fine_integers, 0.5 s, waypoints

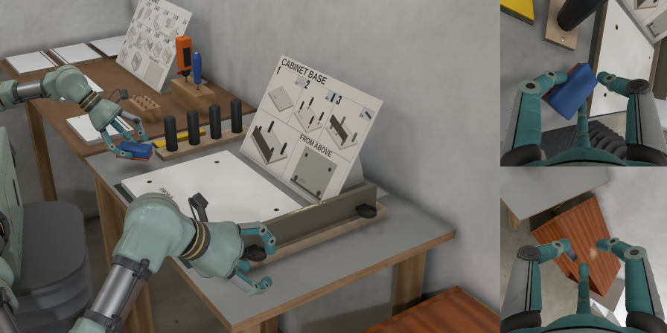R 502 -358 208, 71 28 -64, 62 -69 38, 46, tips 0 -31 147, 26 16 146, -26 15 146. L 383 450 74, 62 -29 -73, 66 -31 68, 54, tips 0 32 147, 30 -20 148, -30 -20 148. Base. Camera 270 -1214 858, 22 86 -47, 96 -27 -3
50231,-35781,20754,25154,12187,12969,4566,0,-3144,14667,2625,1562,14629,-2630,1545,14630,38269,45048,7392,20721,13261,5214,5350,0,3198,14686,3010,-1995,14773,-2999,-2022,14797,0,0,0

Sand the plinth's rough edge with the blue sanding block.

50284,-35824,20712,25159,12188,12976,4604,0,-3141,14672,2650,1590,14638,-2657,1572,14640,44933,33424,10079,19849,15155,5831,3613,0,3213,14697,2078,-1510,14407,-2091,-1534,14470,-12,9,2
